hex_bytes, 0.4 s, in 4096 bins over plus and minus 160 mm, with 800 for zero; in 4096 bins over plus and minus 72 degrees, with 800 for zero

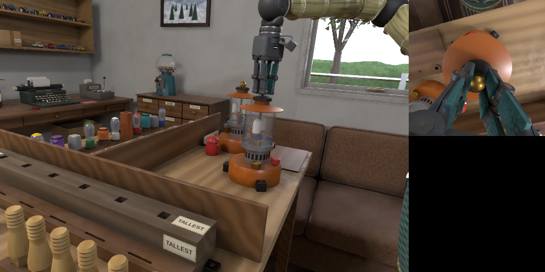R 184 68 831, -1 100 0, -85 -1 -53, 19. Camera 358, 1 27 96, 100 -5 0

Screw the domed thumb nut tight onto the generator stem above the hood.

8027FF80480A7FCD72FFC
